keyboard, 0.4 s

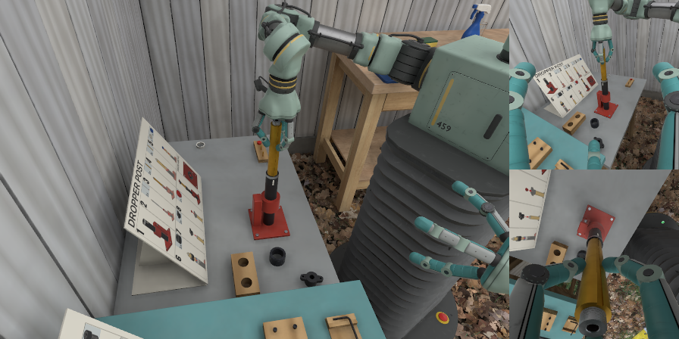R 64 486 662, -3 100 1, 100 3 5, 21, tips 0 -20 146, 17 9 146, -15 8 146. L 305 414 346, -67 7 74, 66 -39 64, 142, tips 0 82 147, 71 -41 147, -71 -41 147. Base. Camera 799, 2 66 75, 100 -3 0

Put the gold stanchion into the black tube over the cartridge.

R> f45 s1 x15
